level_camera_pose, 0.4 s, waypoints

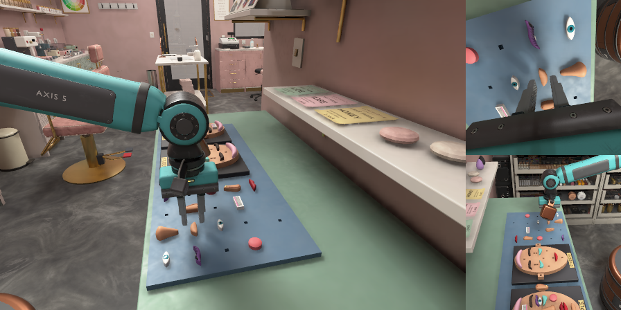R -89 367 450, 0 100 0, -98 0 -22, 25. Camera 418, 0 43 90, 100 1 0
R478592363500600500402500478025

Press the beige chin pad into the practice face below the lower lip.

R478596363500600500402500479025
